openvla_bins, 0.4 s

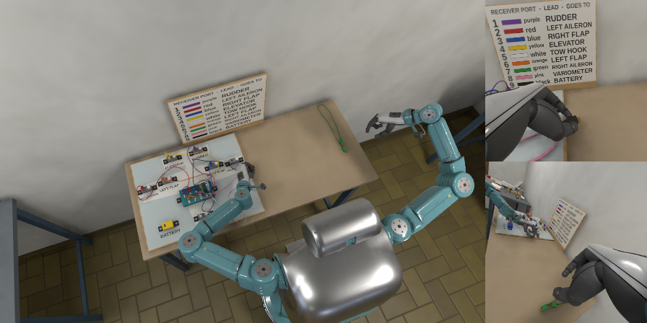R 546 -120 1280, -26 53 80, -85 -52 7, 15, tips 15 26 124, 15 68 126, 7 44 74. L 40 31 1452, 43 -17 89, 55 83 -11, 4, tips 17 -33 124, 16 -60 126, 7 -44 68. Base. Camera 1356, -2 -43 -90

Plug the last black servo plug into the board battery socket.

128 128 128 128 128 128 40 128 128 128 128 128 128 128 128 128 128 125 122 128 128 128 0 128 128 128 128 128 128 128 128 127 128 128 128
